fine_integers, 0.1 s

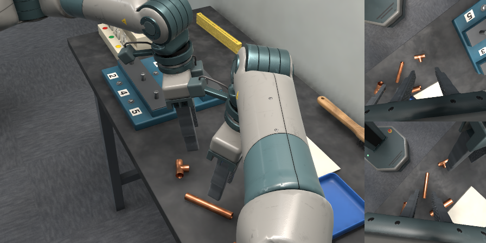R 659 4 86, -10 14 -98, 83 56 0, 36. L 668 138 97, 16 -7 -98, 45 89 1, 58. Camera 379 -418 664, 33 68 -65, 90 -44 -1
65869,381,8638,-14029,-26313,-1205,3576,66780,13818,9676,6860,28871,-516,5832

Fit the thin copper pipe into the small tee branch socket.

65836,520,8642,-14028,-26314,-1210,3576,63901,13734,7663,6520,29000,-522,6266
